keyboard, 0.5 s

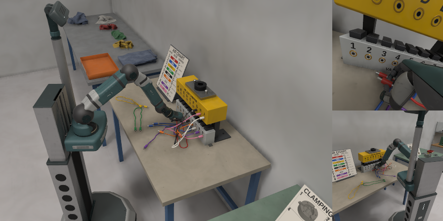R 62 1219 1661, -2 92 39, 100 0 6, 1, tips 18 34 106, 19 56 108, 7 45 67. Base. Camera 2060, -1 56 83, 100 1 0

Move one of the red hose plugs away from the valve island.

> r2 x1 thumb -2 -11 8 index -2 8 8 middle 0 0 -3
